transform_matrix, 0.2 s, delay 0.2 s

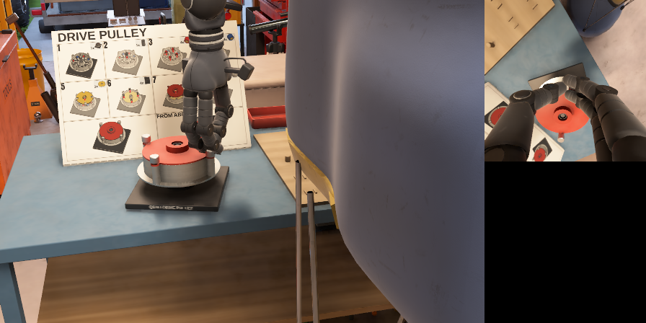R 539 174 118, 0 -1 -100, -70 71 0, 0, tips 0 -9 174, 15 5 176, -15 10 177. Camera -428 410 534, 87 -26 -42, -30 -95 -2
matrix: -0.711 -0.703 -0.002 0.539 -0.703 0.711 -0.009 0.174 0.007 -0.005 -1.000 0.118; gripper: 0.000; thumb: 0.000 -0.009 0.174; index: 0.015 0.005 0.176; middle: -0.015 0.010 0.177

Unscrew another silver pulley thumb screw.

matrix: 0.003 -1.000 0.003 0.544 -1.000 -0.003 -0.008 0.173 0.008 -0.003 -1.000 0.116; thumb: 0.000 -0.002 0.171; index: 0.015 0.001 0.174; middle: -0.015 0.002 0.175
